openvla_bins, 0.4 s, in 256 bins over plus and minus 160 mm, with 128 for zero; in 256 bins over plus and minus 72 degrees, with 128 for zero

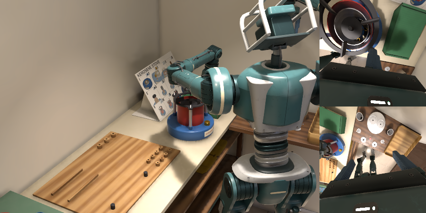R 611 -368 1939, 3 89 46, 99 -8 9, 110. L 242 -97 2080, -14 83 54, 48 -42 77, 0. Base. Camera 1101, -3 -89 -46

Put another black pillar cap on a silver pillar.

128 128 128 128 128 128 255 120 123 113 128 128 128 79 128 128 128
